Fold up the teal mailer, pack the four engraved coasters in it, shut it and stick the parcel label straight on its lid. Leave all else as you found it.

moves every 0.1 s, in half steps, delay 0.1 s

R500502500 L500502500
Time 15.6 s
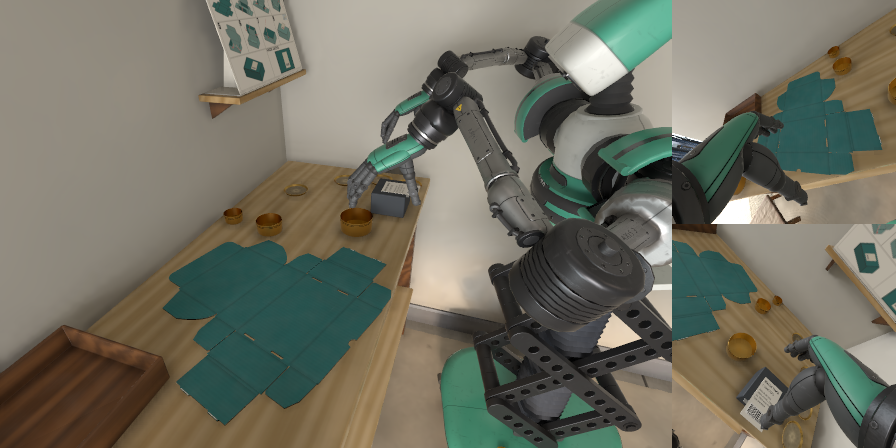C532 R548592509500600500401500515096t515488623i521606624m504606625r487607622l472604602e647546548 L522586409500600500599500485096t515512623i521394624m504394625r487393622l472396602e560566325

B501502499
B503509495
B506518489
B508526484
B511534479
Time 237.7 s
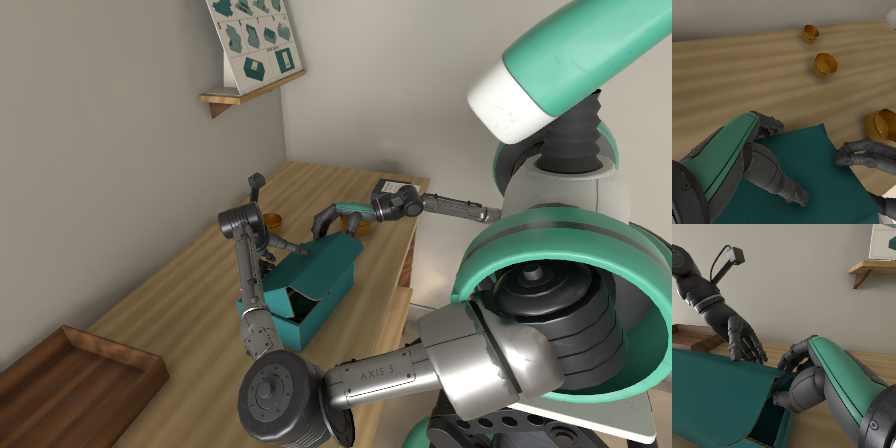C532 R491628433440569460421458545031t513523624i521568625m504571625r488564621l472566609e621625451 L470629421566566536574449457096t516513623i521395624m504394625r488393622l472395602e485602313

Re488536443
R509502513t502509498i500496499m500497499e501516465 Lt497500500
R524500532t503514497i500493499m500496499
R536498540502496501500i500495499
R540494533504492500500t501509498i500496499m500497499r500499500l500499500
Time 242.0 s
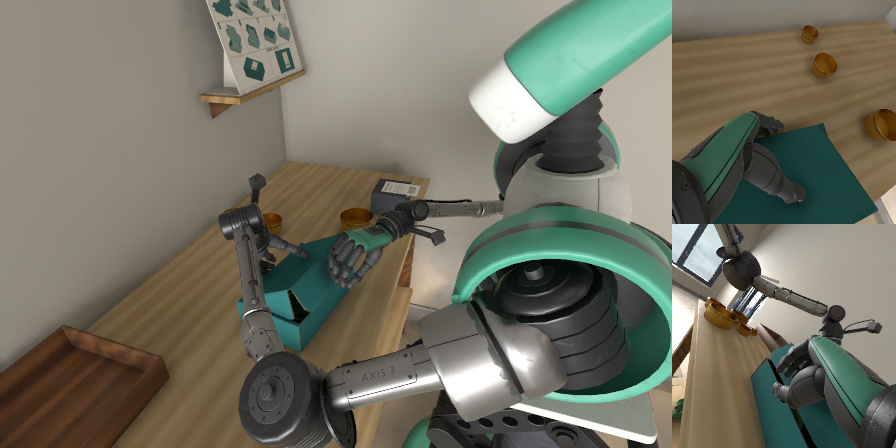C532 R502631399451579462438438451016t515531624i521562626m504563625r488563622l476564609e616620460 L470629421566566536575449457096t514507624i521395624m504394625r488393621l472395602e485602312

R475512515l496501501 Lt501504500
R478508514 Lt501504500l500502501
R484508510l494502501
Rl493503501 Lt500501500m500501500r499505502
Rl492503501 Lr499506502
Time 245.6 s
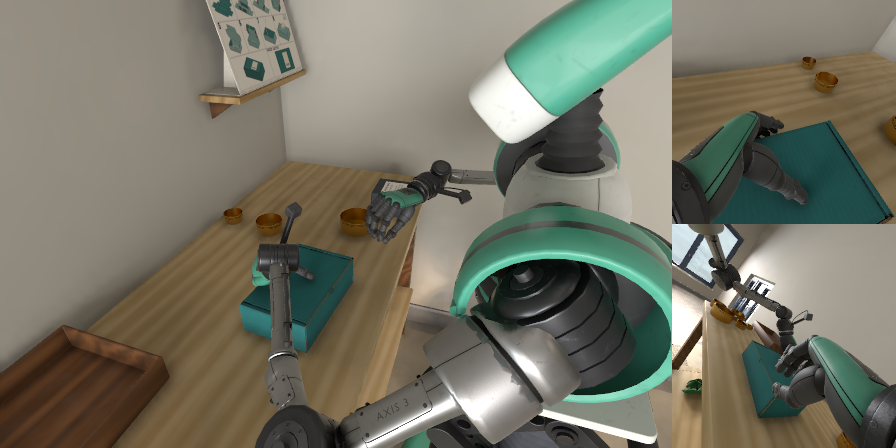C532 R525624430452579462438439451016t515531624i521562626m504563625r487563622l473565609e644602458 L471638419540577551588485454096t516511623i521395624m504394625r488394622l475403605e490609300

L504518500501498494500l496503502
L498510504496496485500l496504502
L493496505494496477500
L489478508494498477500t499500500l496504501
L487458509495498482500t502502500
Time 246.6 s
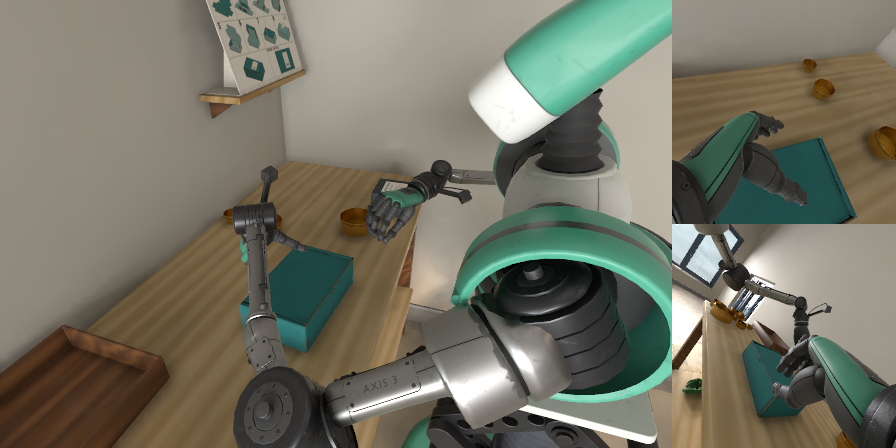C532 R525624431452579462438439451016t515531624i521562626m504563625r487563622l473565609e644602457 L467623421550573547585469457096t515512623i521395624m504394625r488394622l472396602e485601307

hold
Ri500501500
Rt500495501i500508502m500503501r501498499
Rt499481503i501522503m500515503r501487490l502494497
Rt500469501i502533500m501528502r502479473l506480485
Rt501467498i502532497m502531501r502480455l507473466
Rt501474496m502528498r502491458l504483457
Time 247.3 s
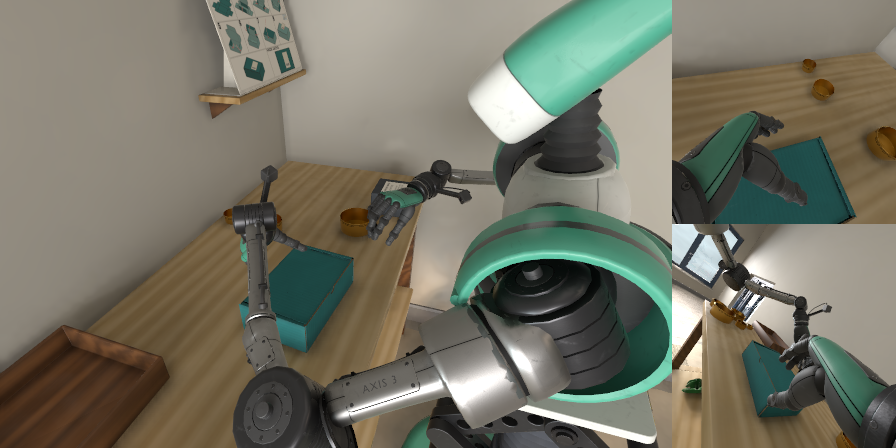C532 R525624431452579462438439451075t515502626i523595627m505589628r489540593l478543592e644602457 L467623421550573547585469457096t515512623i521395624m504394625r488394622l472396602e485601307

Ri501511497m501517497r500500475l500496471
Rr500501491l499503487
Rr500501497l500500498
Rl501499497
R505502507500502500500t500503501i500492501m500496500l501500497e506494496 L498502499499504502500t500492502i500503501m500503500r500503500l500502501
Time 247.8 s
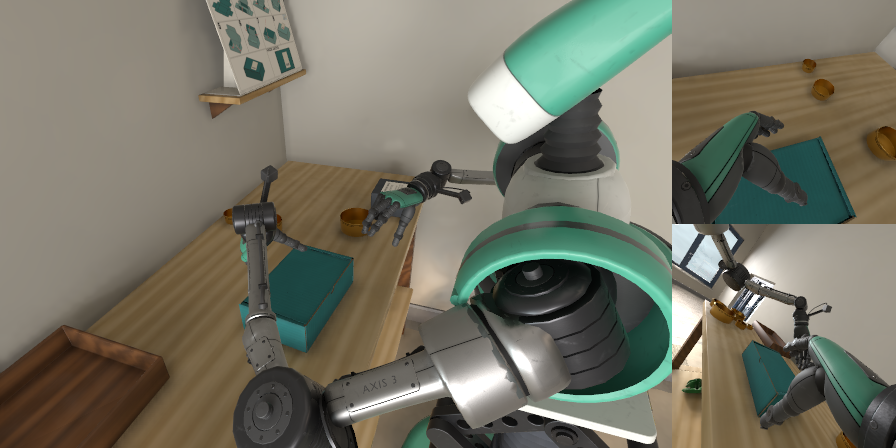C532 R525624431452579462438439451096t515488623i524606624m506606625r490540567l478539562e644602457 L467623421550573547585469457096t515512623i521395624m504394625r488394622l472396602e485601307

R527498536500512500500t500508501i500486501m500491500e533500465 L495500497501516507500t500486502i500509501m500509500r500509500l500506503
R550496562500522500500t500511501i500485501m500488500e554506431 L490496497502526514500t500485501i500511501m500512500r500512500l500508504
R562496573500528500500t500512500i500487500m500488500e555506415 L487496496501530516500t500489500i500512500m500512500r500512500
R562494575501528498500t499511500i500487500m500488500e546502420 L487494496503532517500t500491500i500511500m500512500r500512500l500505502
R561494576501528498500t500512500i500487500m500488500e535500428 L488498497503532517500t500489500i500511500m500512500r500512500l501507503
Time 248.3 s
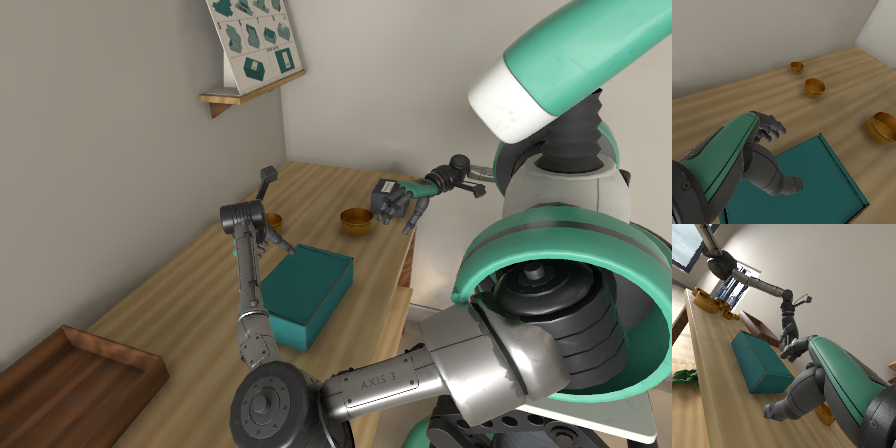C532 R536622444446579471431438462073t515501624i524587625m506592625r490541566l479539560e654602445 L465622420551578537577478441071t515495625i521409626m504408625r488408622l472404606e484600307

R561494576501528498500t500514500i500488500m500488500e529498436 L488498497503532517500t500488500i500511500m500512500r500512500l501512503
R561496576501528498500t500512500i500488500m500488500e515514436 L487498496500532518500t500490500i500511500m500512500r500512500l500515502
R561494576499528497500t500511500i500495500m500488500e504524442 L487498496500532518500t500500499i500503500m500504500r500505500
R561492576500528500500t500510500i500495500m500490500e502514454 L488496497503532517500t501493498i500504499m500502499r500505500l500508499
R561496576500528500500t500508500m500495500e505502467 L488498497503532517500t500500499i500504500m500503500l500500499
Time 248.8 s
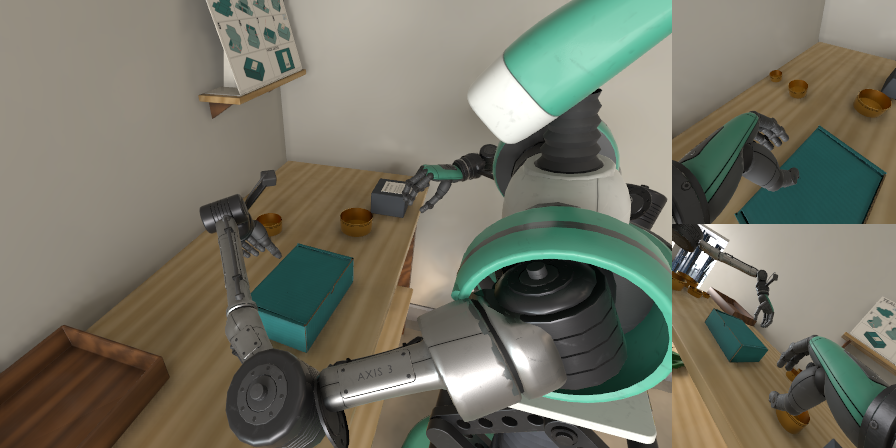C532 R552620466441580486422440482037t515519624i524570625m506572625r490541566l479539560e660605426 L461622419546585523558490419045t515483624i521423626m504423625r488424622l472421609e483597310

R561496576501528498500t500503500m500497500e507496477 L488498497501532516500t500497500i500505500m500505500r500503500l500503500
R561494576499528497500t500502500i500498500m500498500e506496483 L488498497501532516500t500498500i500502500m500501500r500502500
R559494575500528500500t501510498i499495499m500494499r500500498l500500498e503496488 L489498495501530516500t501484498i500508499m500503499
R559494575500528500500t500504499i500498499m500498499r500500499l500500499 L489496495502530519500t500500501i500501500m500501500
R559494575501528498500t500499500i500502500m501501500l500500501 L489498495502532519500t500497500i500503500m500503500
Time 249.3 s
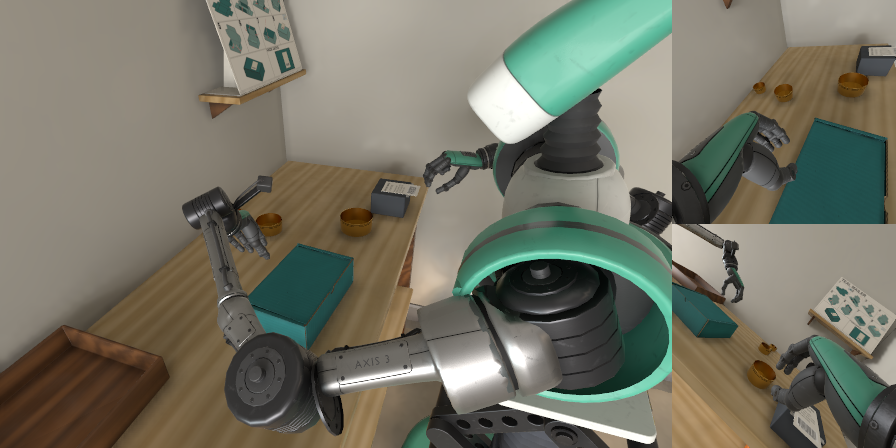C532 R570618489440580503420440505019t516531623i523564624m506565624r490540565l479539558e661605420 L457621417536593511530500405027t516472623i521431625m504428625r488427622l473425609e482594314

R559494575501528498500r500500501l500500501e504494502 L489498495501532516500t499506501i500497500m500500501
R559494575501528498500m500502501e505492504 L488498497501532516500i500498500
R555500574500528500500e501496507 L491498496501532516500
R537518569504526506500e492512507 L489498495503532517500
R516542559505520512500 L489498495503532517500
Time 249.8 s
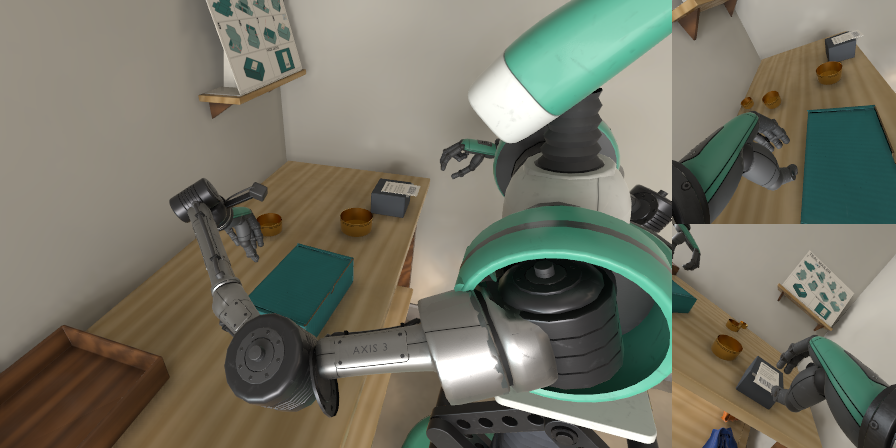C532 R585618510442579518424439524026t515526624i524568625m506568625r490540566l479539560e661605421 L454620415523597504500504400034t515478624i521428625m504428626r488428622l473425609e481591319

R489568541506512519500 L489500495500532518500
R472576526508504520500 L489496495500532518500
R477550511505500512500 L491498496501532516500
R491516500503500504500 L489498495501530516500
L490496493503530517500
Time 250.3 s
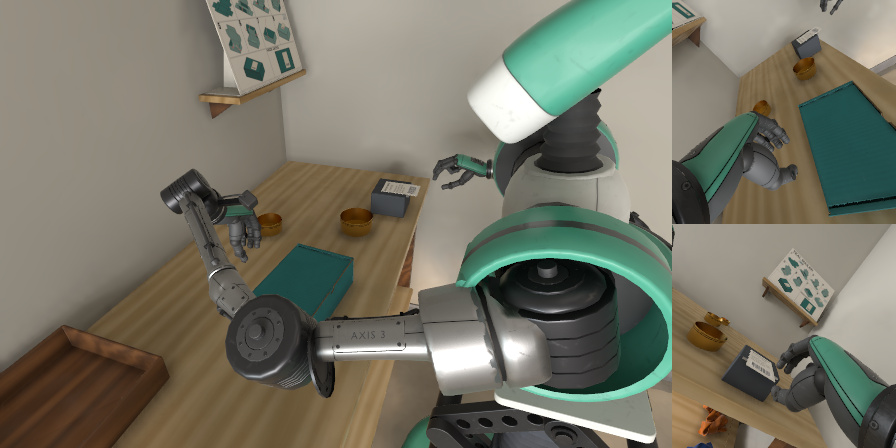C532 R580631516434571524434429525027t515526624i524568625m506568625r490540566l479539560e652617422 L450619414508600500470502405034t515478624i521428625m504428626r488428622l473425609e481588324

L493498492501528516500
L495502496500518509500
L497502501
hold
hold
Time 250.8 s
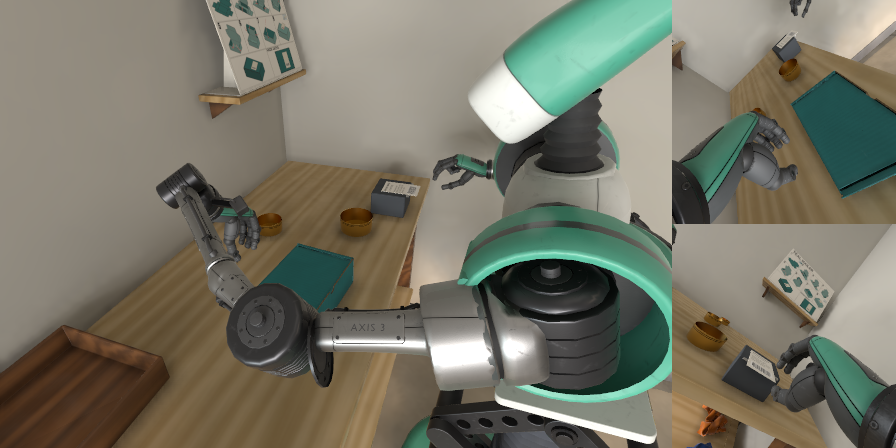C532 R580630516434571525434429525027t515526624i524568625m506568625r490540566l479539560e652617422 L449618413500600500457500410034t515478624i521428625m504428626r488428622l473425609e481587325

L501502498
hold
R502502501
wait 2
R496504500501500503500
R476522504505500513500
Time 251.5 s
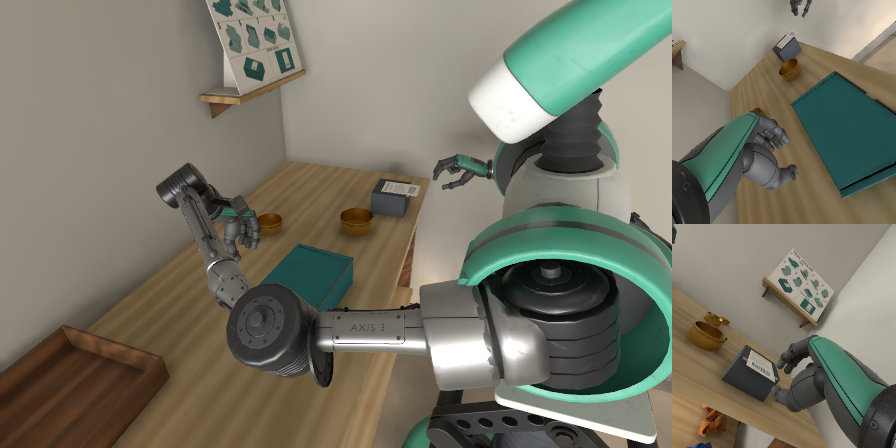C532 R580630516434571525434429524027t515526624i524568625m506568625r490540566l479539560e652617422 L449618413500600500457500410034t515478624i521428625m504428626r488428622l473425609e481587325

R453540506508498524500e450548502
R444542506509498527500
R447536508509498522500
R458524508506498516500
R470512507505500509500
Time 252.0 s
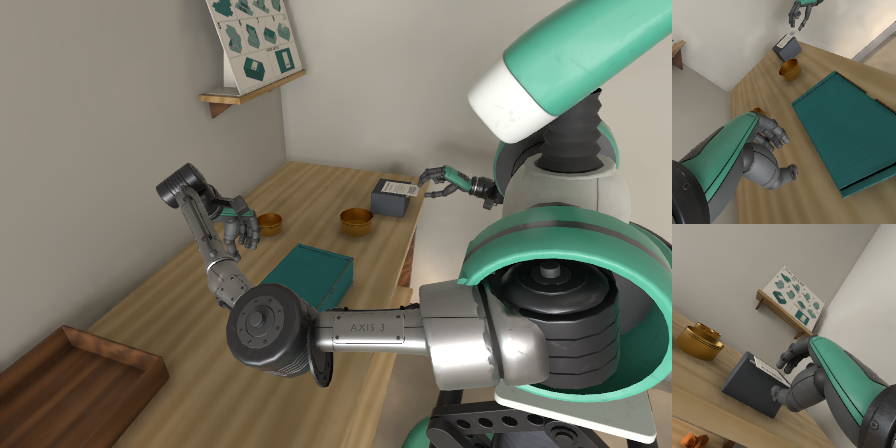C532 R566639518420553528450415518027t515526624i524568625m506568625r490540566l479539560e637630423 L449618413500600500457500410034t515478624i521428625m504428626r488428622l473425609e481587325

R476504508504500506500
R479504507502500505500
R487502505
hold
hold
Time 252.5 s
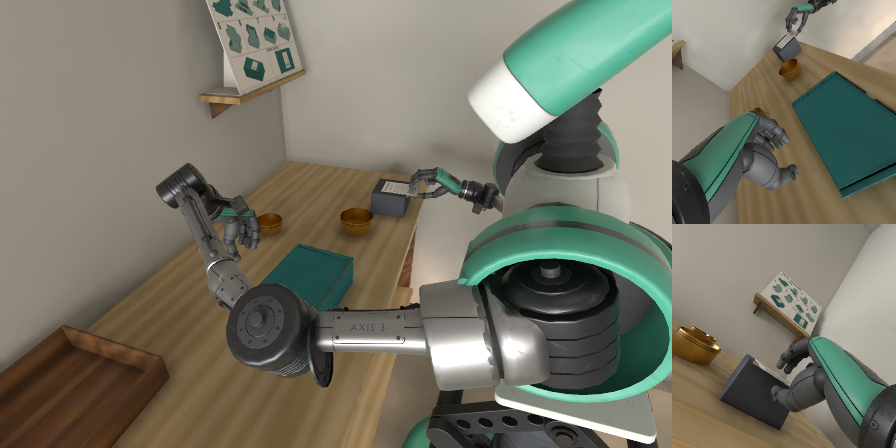C532 R562639519418550529453413516027t515526624i524568625m506568625r490540566l479539560e633632425 L449618413500600500457500410034t515478624i521428625m504428626r488428622l473425609e481587325

hold
Rt500502500i500498500m500497500 L500502500
Rt500505500i500496500m500495500
Rm500495500
Rt500504500i500496500m500495500
Rt500503500i500496500m500495500
Rt500503500i500496500m500495500
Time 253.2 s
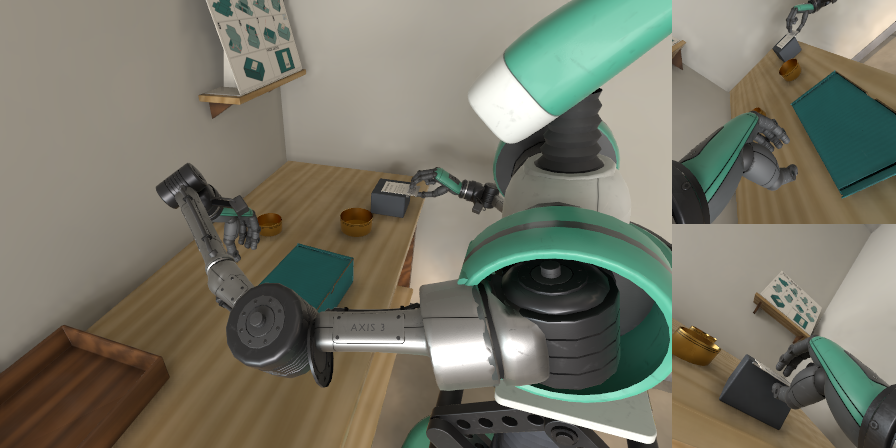C532 R562639519418550529453413516017t515531624i524564625m506562626r490540566l479539560e633632425 L449618413500600500457500410034t515478624i521428625m504428626r488428622l473425609e481587325

Rt500503500i500496500m500495500
Rt500504500i500496500m500495500
Ri500496500m500494499
Rt499504500i500496500m500495499
Rt499504500i500496500m500499500
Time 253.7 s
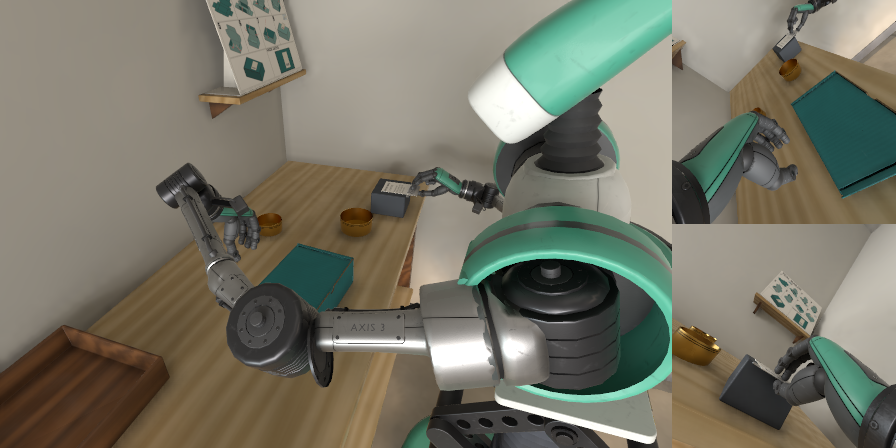C532 R562639519418550529453413516005t516536624i524557625m506554626r490540566l479539560e633632425 L449618413500600500457500410034t515478624i521428625m504428626r488428622l473425609e481587325

Rt500499500i500495500
Rt500501499m500499499
Rt501506498i499499499m500496498r500500499
Rt501513496i499498498m500494497r500500497l500500497
Rt501516495i499496498m499493497l501500497
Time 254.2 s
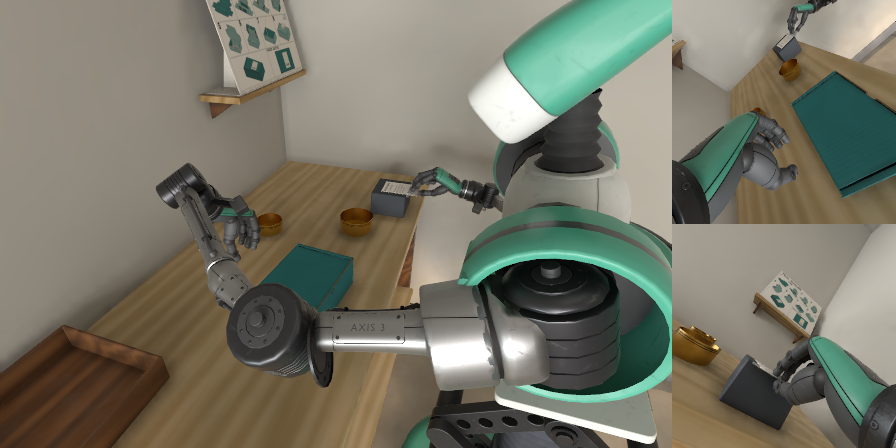C532 R562639519418550529453413516001t515537624i524553625m506553625r490540565l479539559e633632425 L449618413500600500457500410034t515478624i521428625m504428626r488428622l473425609e481587325

Rt501513496i499494498m499492496r500500497
Rt501511496r500500497l501501498
Ri498494497m500491495l501500498
Rr500500497l500500498
Rm499491496r500500497l500500498
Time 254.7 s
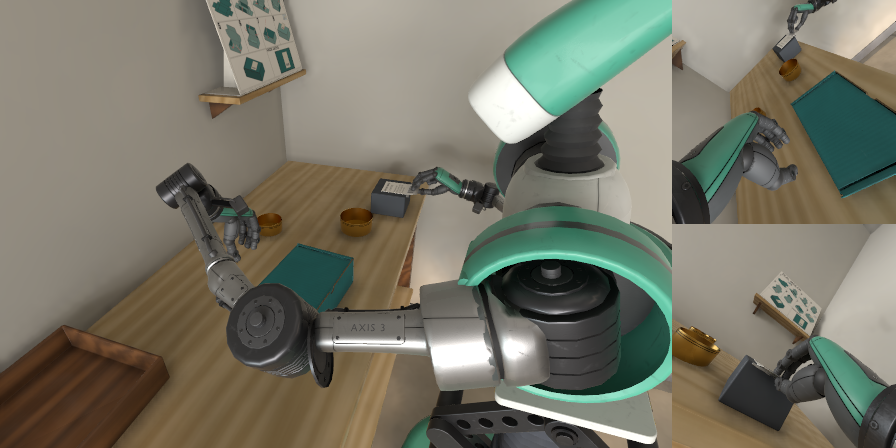C532 R562639519418550529453413516000t515541623i524553625m506554625r490540561l479540555e633632425 L449618413500600500457500410034t515478624i521428625m504428626r488428622l473425609e481587325

R500506500l500500498
Rr500501497l500501498
hold
hold
Rr499501499l500501499
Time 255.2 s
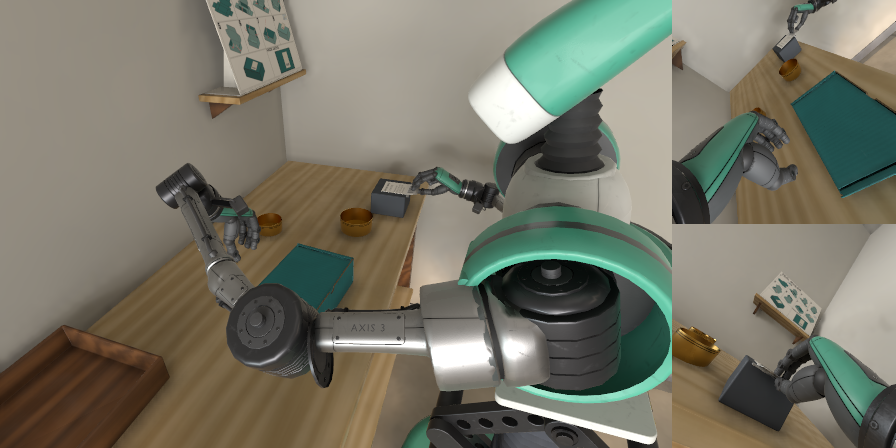C532 R562639519418550529453413516000t515541623i523553624m506553625r490541557l479541552e633632425 L449618413500600500457500410034t515478624i521428625m504428626r488428622l473425609e481587325

R500504500
R500498500
R500492500r500502499
R503478499
R505466498
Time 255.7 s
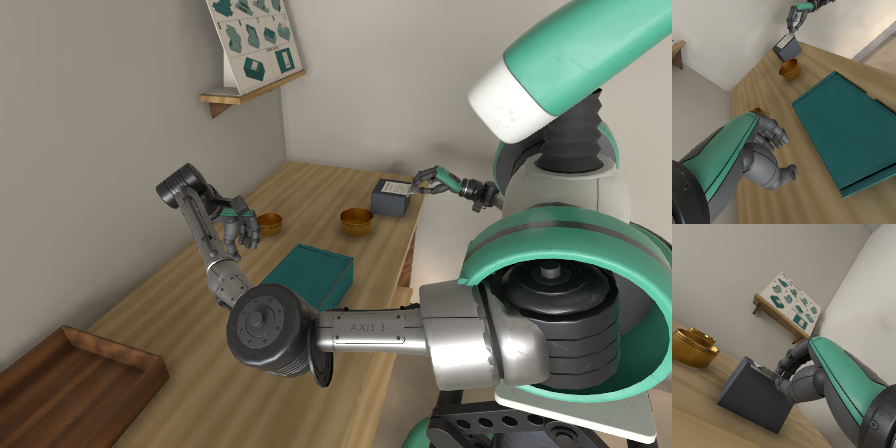C532 R561637519418550529453413516000t515541623i523553624m506552625r490543556l478542551e633631425 L449619413500600500457500410034t515478624i521428625m504428626r488428622l473425609e481587325

R509450495e529482501
R512438493
R520428490
R525430490
R517456493
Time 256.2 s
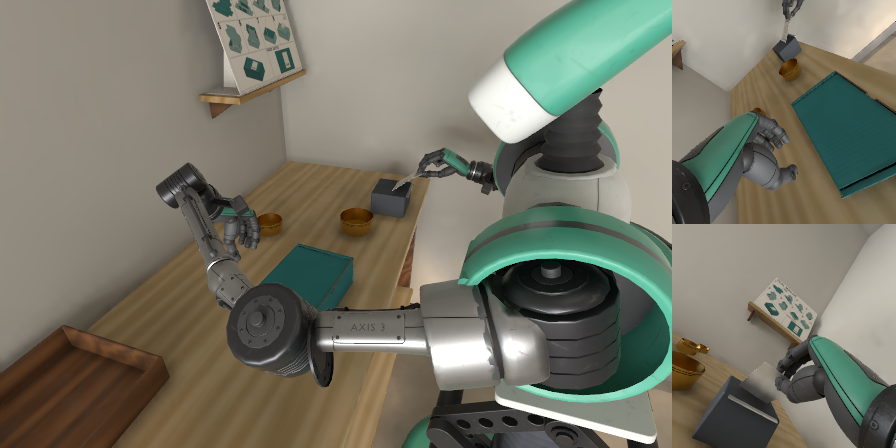C532 R566621518419550529452414516000t515541623i523553624m506551625r490543556l478542551e640627425 L449618413500600500457500410034t515478624i521428625m504428626r488428622l473425609e481587325

hold
hold
hold
R500502500
R494502495
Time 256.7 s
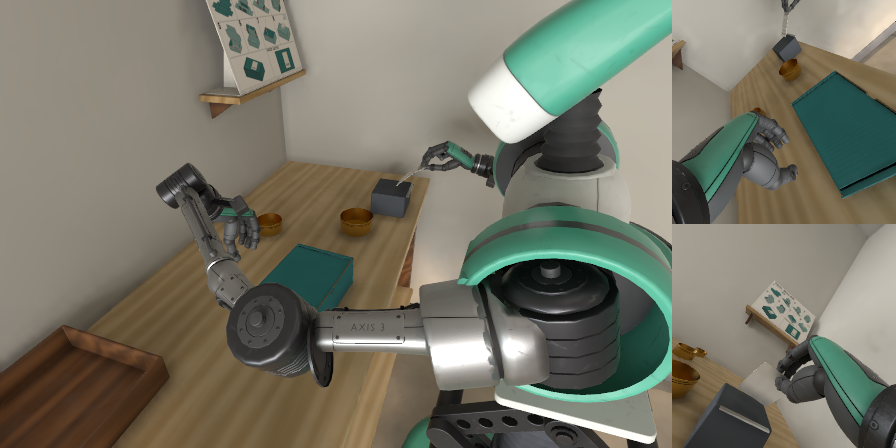C532 R567617518418550529453413516000t515541623i523553624m506551625r490543556l478542551e642626424 L449618413500600500457500410034t515478624i521428625m504428626r488428622l473425609e481587325

R465500472e506500483
R433498445500502500500e505502467
R419498434500504500500e502504463
R417496433500506500500e502502468
R417498433t500509497e505500476
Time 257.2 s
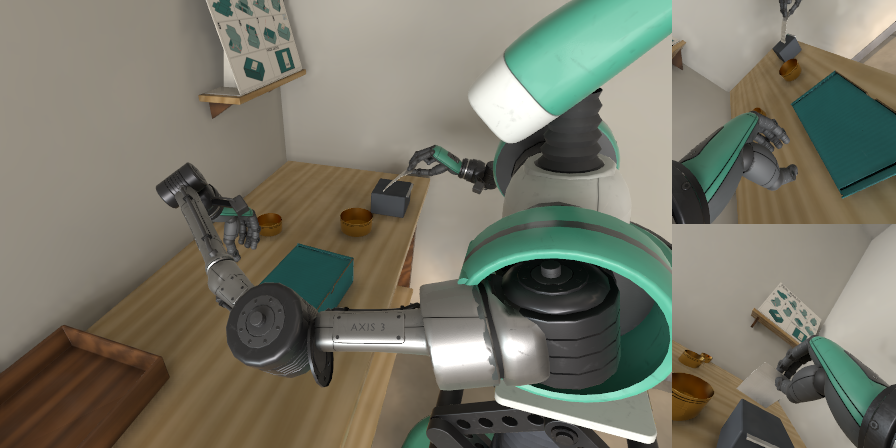C532 R550616504420550531453414518000t515541623i523553624m506551625r490543556l478542551e643626417 L449618413500600500457500410034t515478624i521428625m504428626r488428622l473425609e481587325

R418496431499504502500e506496487
R417498433e513490502
R417498433500504500500e519482525
R423498438e533464556
R430496443499502502500e544430606
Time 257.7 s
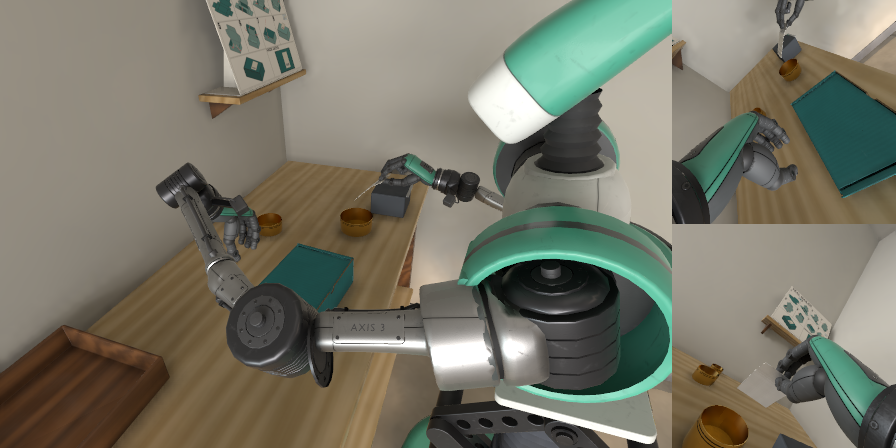C532 R530615488421550534454414520000t515541623i523553624m506551625r490543556l478542551e645624418 L449619413500600500457500410034t515478624i521428625m504428626r488428622l473425609e481587325

R429496441499502502500e529408646
R422498435499504502500e489428646
R421504435498506499500e450466620
R421502433499506497500e427500591
R429502427e419526556
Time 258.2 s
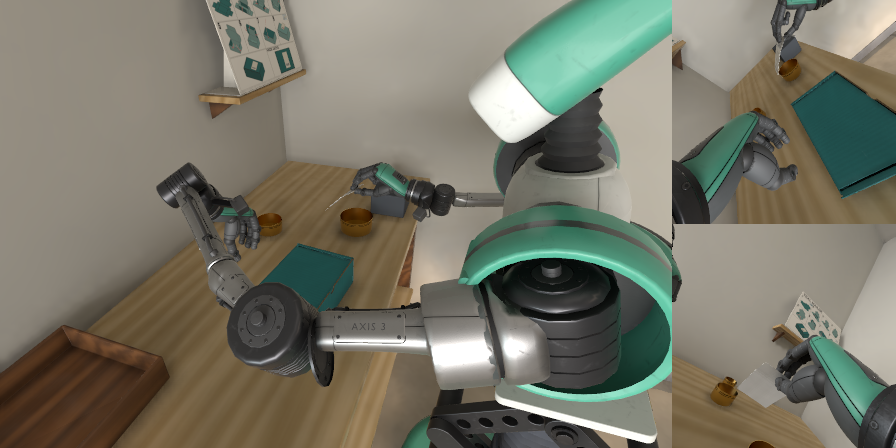C532 R507613469421550537455413522000t515541623i523553624m506551625r490543556l478542551e641610454 L449619413500600500457500410034t515478624i521428625m504428626r488428622l473425609e481587325

R439502419501502498500e421548520
R450504411e427562489
R461506403e435566468
R467508399e442564454
R468506397e442560445
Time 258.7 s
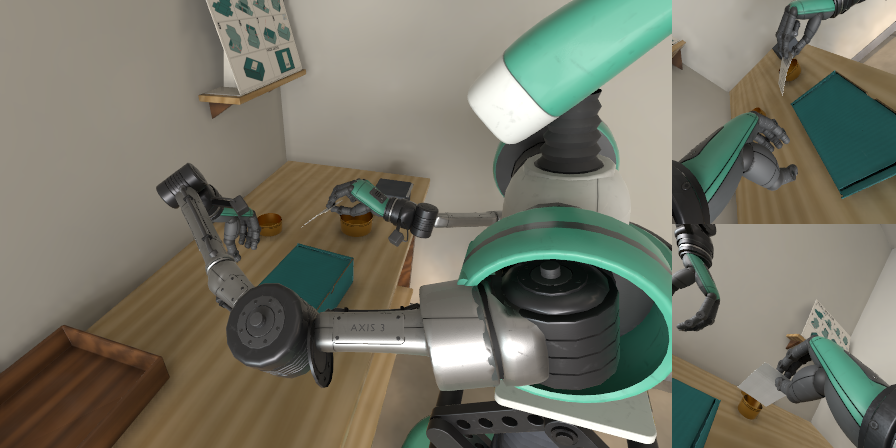C532 R495614447422550538455413522000t515541623i523553624m506551625r490543556l478542551e625622453 L449619413500600500457500410034t515478624i521428625m504428626r488428622l473425609e481587325

R467508399e441554438
R469508400498500499500
R469510403
R470516405t500509497i500496499
R479528430
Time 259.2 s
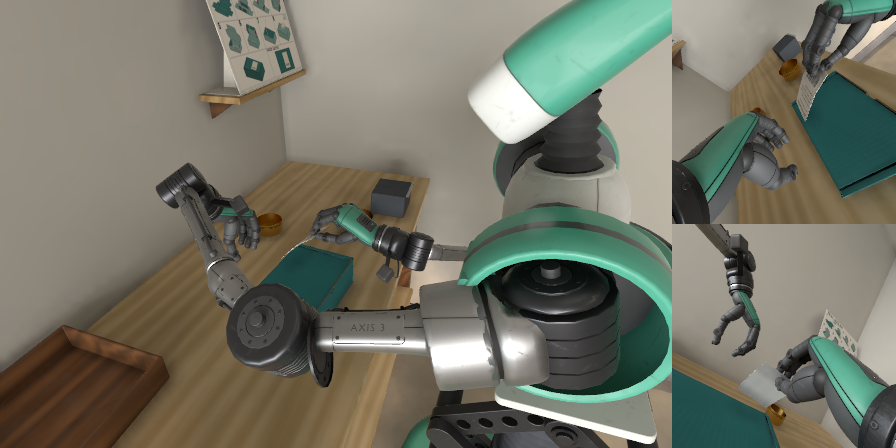C532 R486616417423550538455414522000t515541623i523553624m506551625r490543556l478542551e607638432 L449618413500600500457500410034t515478624i521428625m504428626r488428622l473425609e481587325

R492542465
R503548488
R511544496
R514540494
R515536492
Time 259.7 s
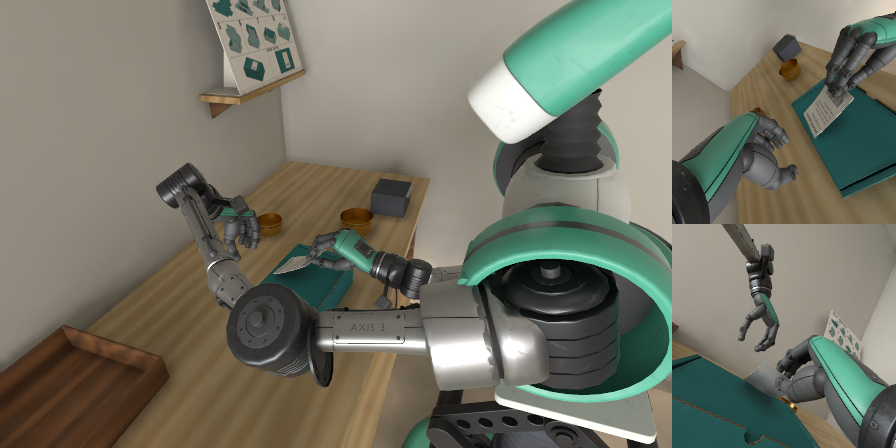C532 R486627412422550538455413522000t515541623i524553625m506551625r490543556l478542551e609639429 L449618413500600500457500410034t515478624i521428625m504428626r488428622l473425609e481587325

R514532494
R514530494
R512524495
R505514498
hold
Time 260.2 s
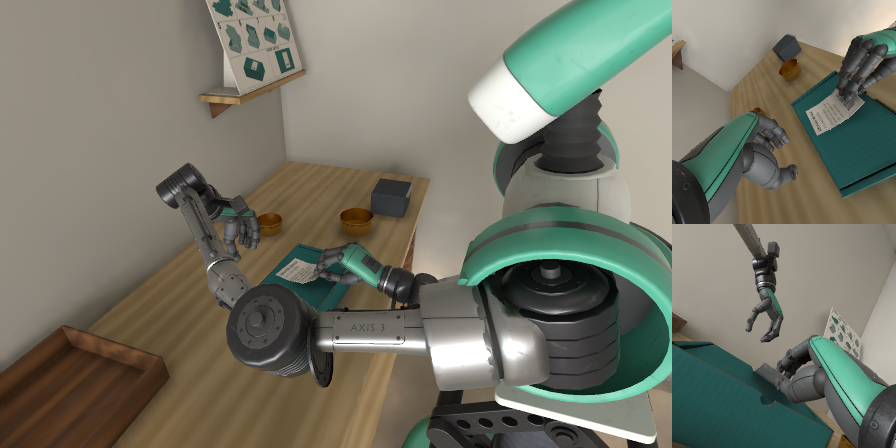C532 R489633410422550538455414522000t515541623i524553625m506551625r490543556l478542551e612638430 L449618413500600500457500410034t515478624i521428625m504428626r488428622l473425609e481587325

hold
hold
R500500504500494500500
R499500511500490500500
R498502513500488500500
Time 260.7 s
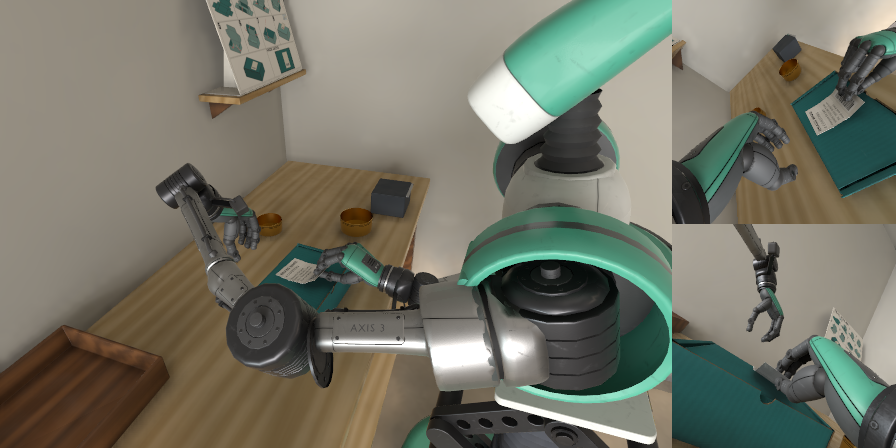C532 R489633411421550535454414520000t515541623i524553625m506551625r490543556l478542551e613637432 L449618413500600500457500410034t515478624i521428625m504428626r488428622l473425609e481587325

R498502513500488500500
R499500506500492500500
hold
hold
hold
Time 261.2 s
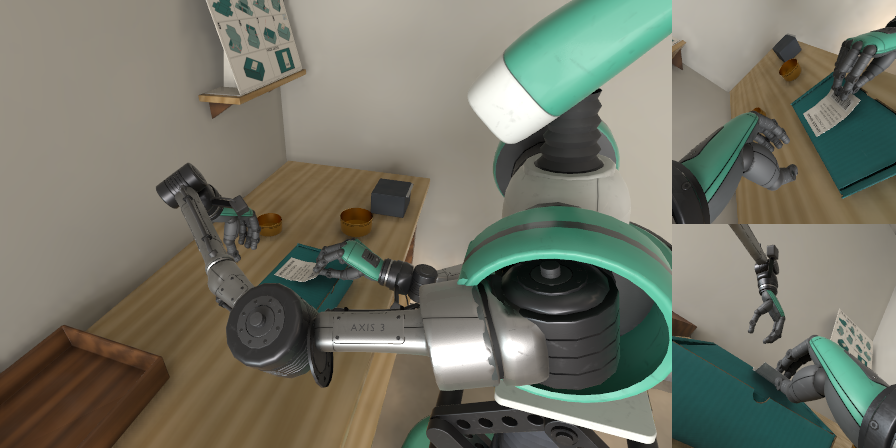C532 R489633412419550530453414518000t515541623i524553625m506551625r490543556l478542551e614636436 L449618413500600500457500410034t515478624i521428625m504428626r488428622l473425609e481587325

Rt500504498i499498499m500497498 L531518510
Rt499500500i500499500m500499500 L559534520
Rt500499500i500501500m500501500 L571542523e506528483
Rt500499500i500502500m500502500 L571540523
Rt500498500i500503500m500503500 L573540524
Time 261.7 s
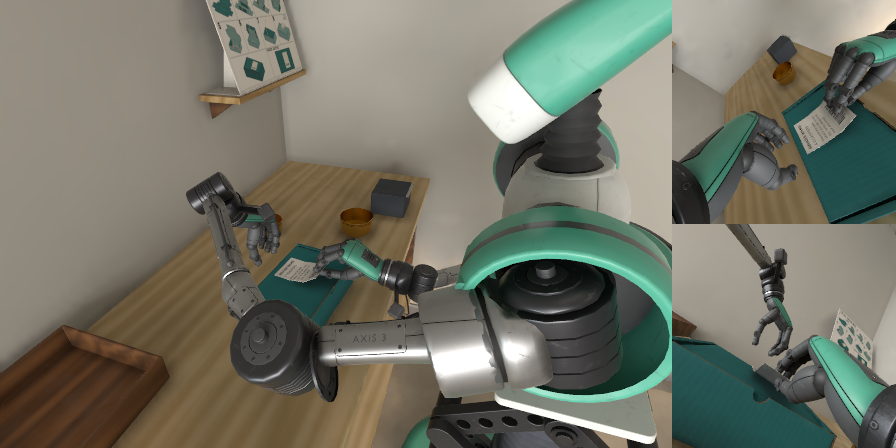C532 R489633412419550530453414518000t515539624i524553625m506552625r490543556l478542551e614636436 L461625417500600500457500410034t515478624i521428625m504428626r488428622l473425609e482592323

Rt500497500i500503500m500503500 L567540522
Rt500489500i500509500m500511500r500498504l500499502 L540534513
R500498500t500488500r500499503l501498505 L513528504
Rt501488501i500507501r500498507l500499504 L502524501
R500498500t501492501r500500504 L499520497
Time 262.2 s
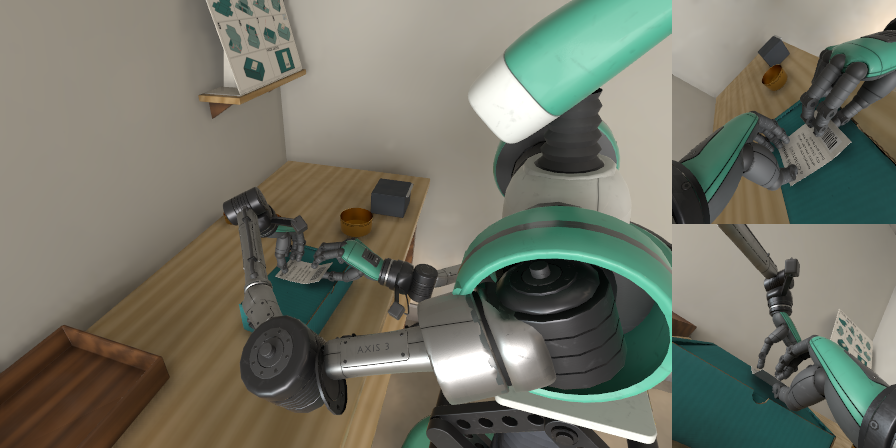C532 R489632412419550530453414518019t515528624i523563625m506563625r490542559l478540555e614636436 L472634421500600500457500410034t515478624i521428625m504428626r488428622l473425609e484598322

Rr500500504l500500502 L499514497
Rm501501500r500500502 L499514497
Rt500499500r500500502
Rl500500502
R504502497t500501500r500499501 Lt500501501
R509500495r500499501 L499514497m499500500
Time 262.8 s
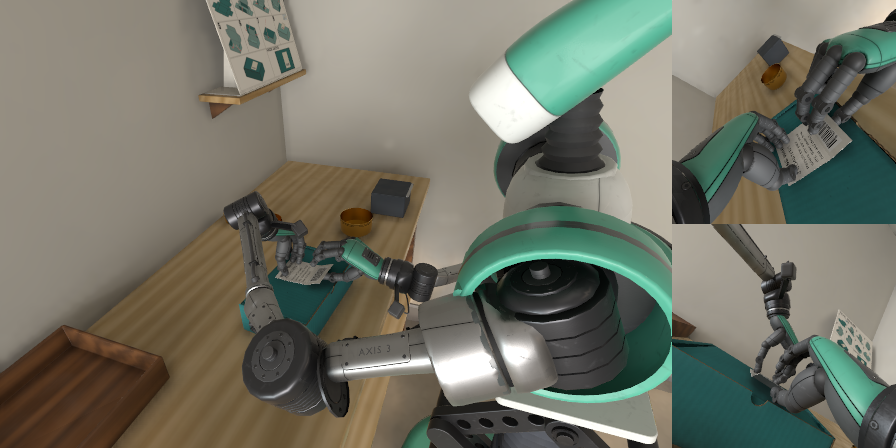C532 R489632412419550530453414518026t515524624i524565626m507565625r490541564l478540558e614636436 L472635421500600501457501410034t515478624i521428625m504428625r488428622l473425609e484599322

R518498491t500501500r500499501l501500501
R529494490t500502500
R545490504l501499501 Lt498502500
R556488523t499503500 L496516498
R561486552t497504499e556446563 Lt495504500
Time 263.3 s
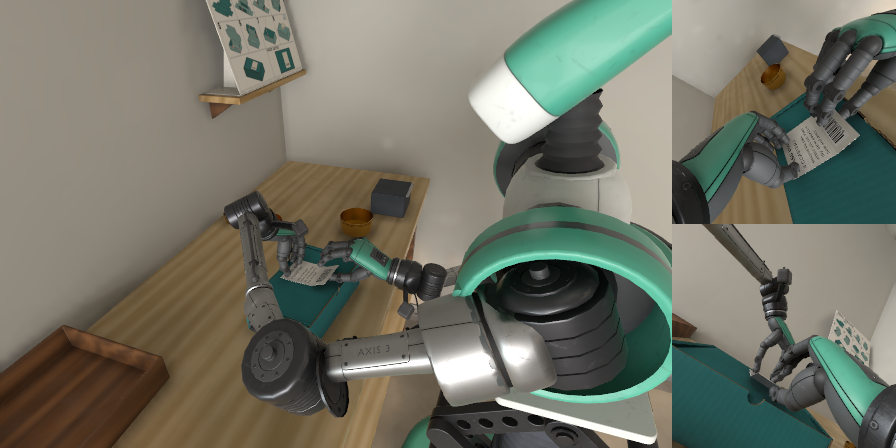C532 R495631412419550530453414518025t518525625i524565626m507565625r490540566l479539559e619634438 L472635421500600500457500410032t519476624i521428625m503428625r488428622l473425609e484599322

R557484579t496504499 Lt494506501m501500500
R544490593500500500500 Lt494506501
R531494597 Lt495505501i499501500m501498501
R521496599t499500500 Lt495505501m500498501
R518496600 Lt495506501
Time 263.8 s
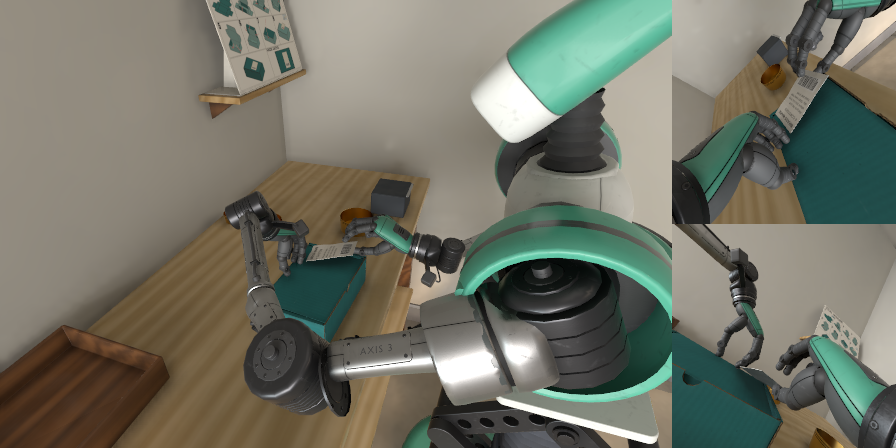C532 R508628433419550530453414518021t515528624i524565626m507565625r490540566l479539560e632615457 L473635421500600500457501410033t516477624i521428625m504429625r488428622l473425609e484599322

R517496602 Lt494506500
R516496595e488384565 Lt494507500m500498501
R507498559502500501500
R498500521 Lt495507500
R498502504t501500500
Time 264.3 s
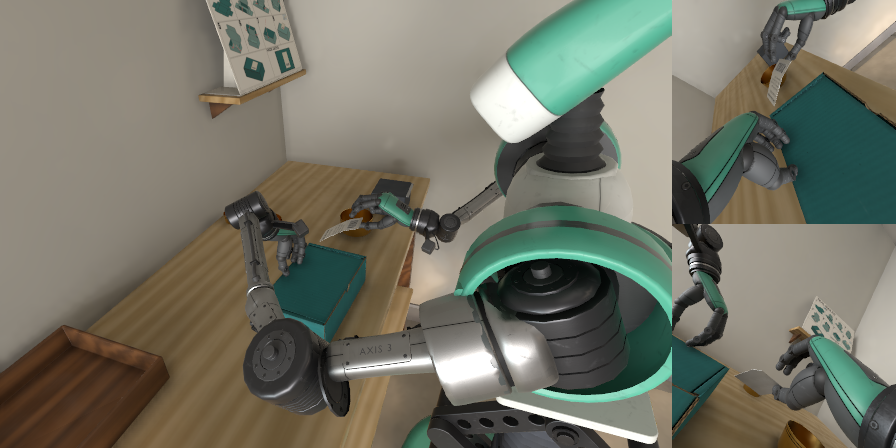C532 R512626456419550529453413517022t514528624i524565626m507565625r490540566l479539560e631589473 L472635421500600500457501410034t515478624i521428625m504429625r488428622l473425609e484599322

Lm499497501
Rt501499500
Lt497505501
R496504503 Lt499503501i500501500m500498501
R495506502 Lt501496500i500503500m500501500
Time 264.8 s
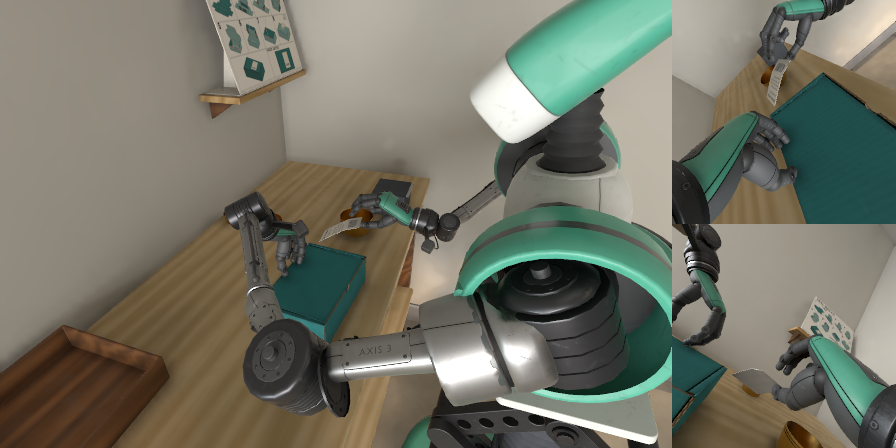C532 R512626457419550530453413517022t515528624i524565626m507565625r490540566l479539560e631589473 L472635421500600501457501410036t513480624i521428625m504429625r488428622l473425609e484599322

Lt502490498i500505499m500502499
hold
Lt501494499i500501500m500501500
L500514500t501497500i500499500
Lt500500501i500498501m500499501
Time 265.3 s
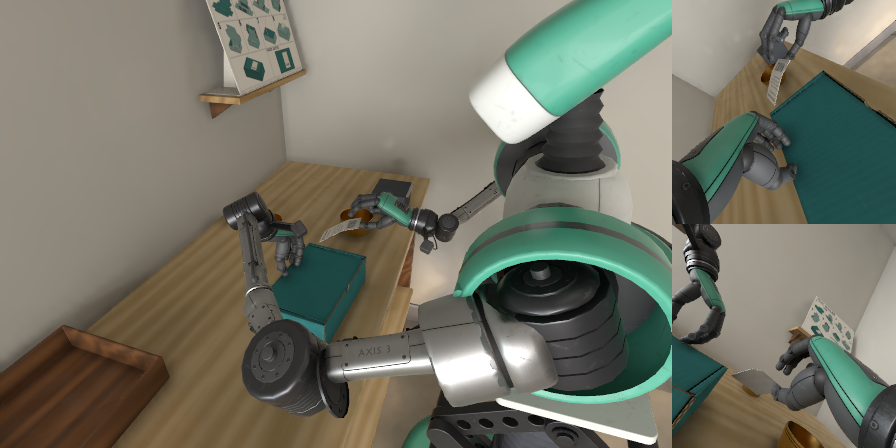C532 R512627457419550530453413517022t515527624i524565626m507565625r490540566l479539560e631589473 L472635421500600500457500410028t515475623i521432625m504430624r488428622l473425609e484599322

Lt500501501
Li500497501
R488484503501504498500 L498502499t500502500i500497500
R468452507506510496500 L498482499
R455442492509514495500t501501499 L485460490m500498500
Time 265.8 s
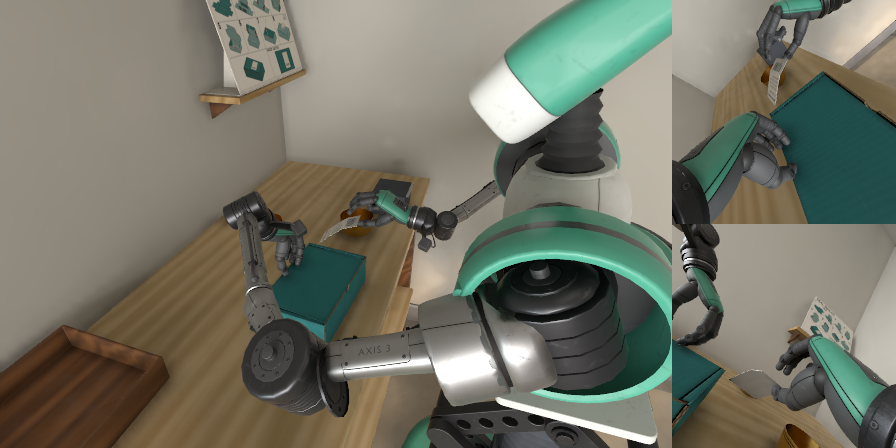C532 R510624457420550532453414517023t515527624i524565626m507565625r490540566l479539560e631590473 L472634421500600500457500410031t515476624i521430625m504430625r488428622l473425609e484598322

R451458458511516496500 L461446474500498500500t500502500i500498500
R455478424511514496500 L442444463500496500500m500499500
R466492406509514495500 L433446459500494500500
R475500401509512495500 L447460467
R478502403509512495500t499499501 L475482483
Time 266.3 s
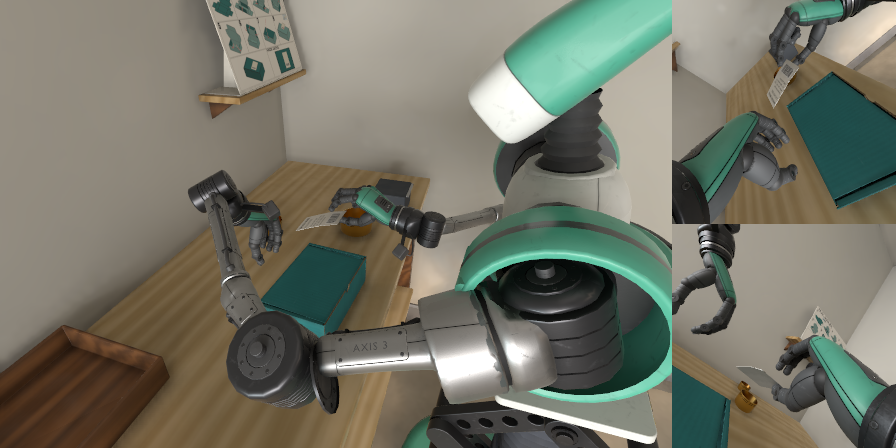C532 R498615439428549549451414516021t516528623i524565626m507565625r490540566l479539560e619623455 L458619412500600500460500408035t515478624i521428625m504428625r488428622l473425609e481591319

R479504405506510496500
R479508405504506497500
R482518418503502499500
R491530440
R500538464
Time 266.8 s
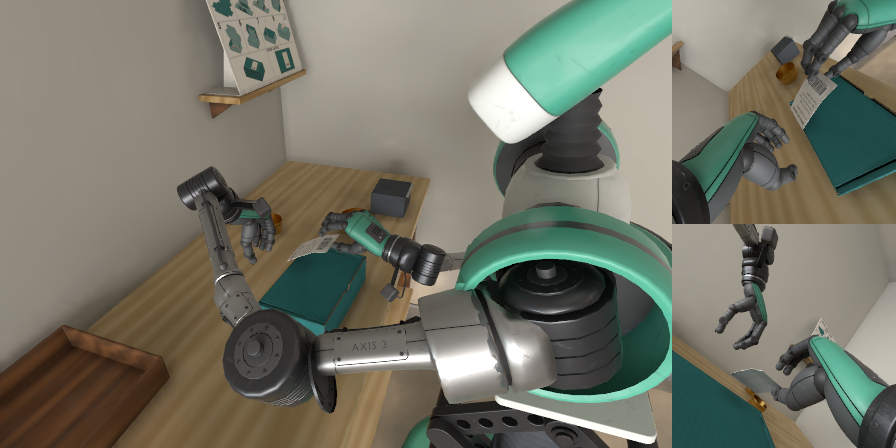C532 R494617417432549555451414515023t515527624i524565626m507565625r490540566l479539560e607636438 L457619411500600500460500408035t515478624i521428625m504428625r488428622l473425609e481591319

R506540483
R507538495
R508534497
R508530497
R508530497t500501500
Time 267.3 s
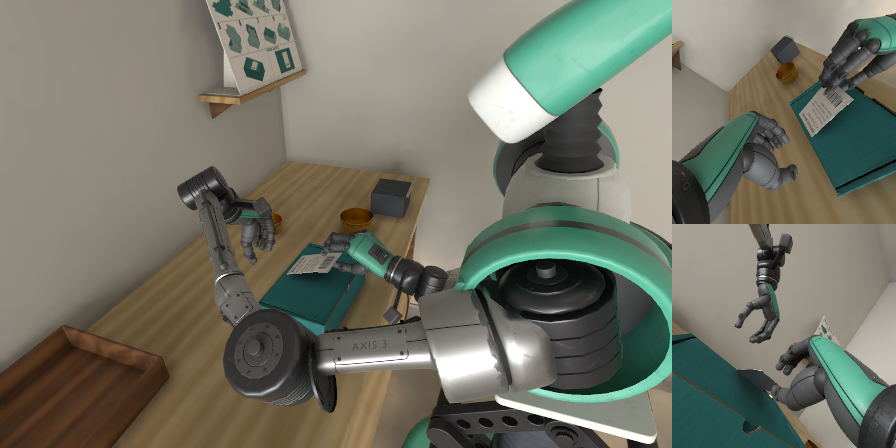C532 R496627414432548555451414515023t515527624i524565626m507565625r490540566l479539560e609637435 L457619412500600500460500408035t515478624i521428625m504428625r488428622l473425609e481591319

R505524498
R503512499
hold
hold
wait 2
R503502499
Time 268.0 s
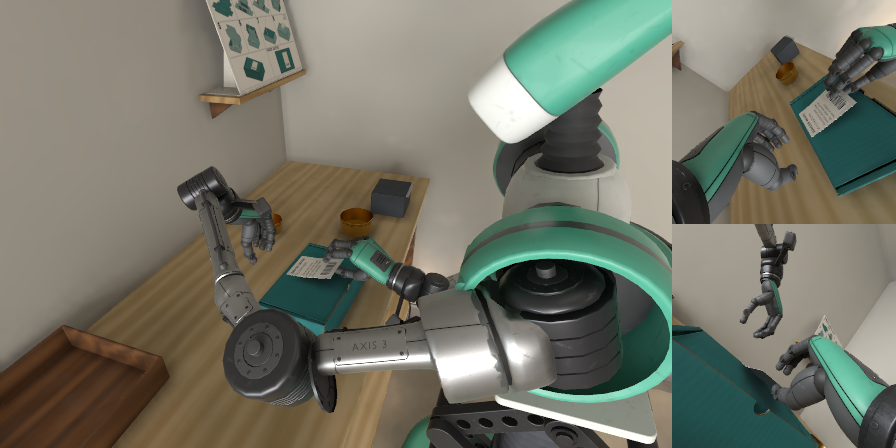C532 R496630413432549555451414515022t515528624i524565626m507565625r490540566l479539560e610637436 L457619412500600500460500408035t515478624i521428625m504428625r488428622l473425609e481591319

Rt500499500
hold
hold
L529518514
L558534528e504516500
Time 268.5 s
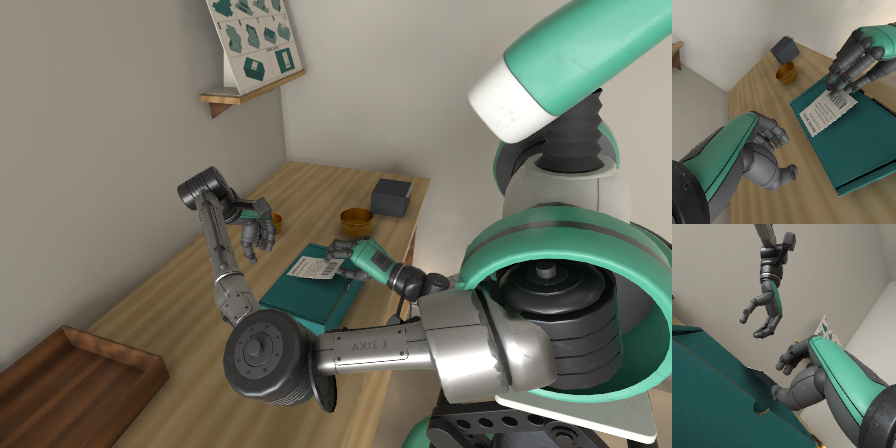C532 R497630413432549555451414515022t515527624i524565626m507565625r490540566l479539560e610637436 L458619412500600500460500408035t515478624i521428625m504428625r488428622l473425609e481591319

L568540533
R500500500 L568538533
L568540533
L563540531
L540532519
